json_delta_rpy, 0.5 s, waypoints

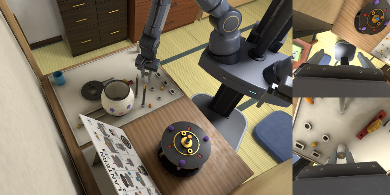R 327 -420 46, 0 0 -100, 26 -97 0, 25. L 430 117 339, 0 0 -100, 0 -100 0, 110. Base. Camera 954 -69 861, -51 -28 -81, -55 83 7

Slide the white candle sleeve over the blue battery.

{"right": {"position": {"x": 25.4, "y": 34.1, "z": 49.8}, "rotation": {"roll": -0.1, "pitch": -0.1, "yaw": 0.0}, "grip": 0.00}, "left": {"position": {"x": -0.2, "y": 0.0, "z": 0.1}}, "base": {"forward": 0.1, "left": 0.0, "turn_left": 0.0}}
